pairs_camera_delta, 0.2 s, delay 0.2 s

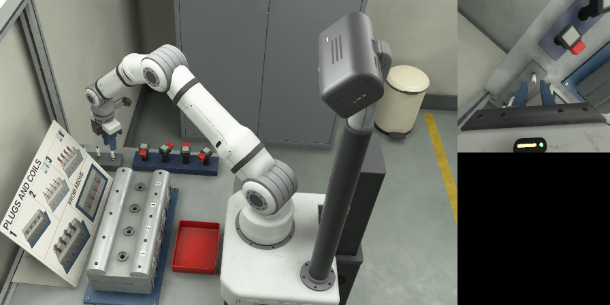R -404 -29 1744, -2 70 72, 69 53 -49, 26. Base. Camera 1341, 2 -70 -71

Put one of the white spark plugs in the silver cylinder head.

position x=-1 y=+26 z=+27 rotation rx=-0.2 ry=-0.4 rz=+0.4 | base forward=+0 left=+0 turn_left=+0.0
